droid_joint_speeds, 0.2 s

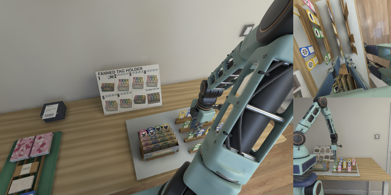R joints 57 28 22 128 -22 28 -108, 323 -232 147, 0 0 -100, -100 0 0, 20. Torso joints 443. Base. Head -15 45. Camera -2 113 782, 68 -18 -71, -26 -97 0

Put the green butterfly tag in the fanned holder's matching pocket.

[0.07, 0.01, 0.03, 0.01, 0.02, -0.04, -0.07, 0.86, 0.000, 0.000, 0.000, 0.00, 0.00, 0.00]
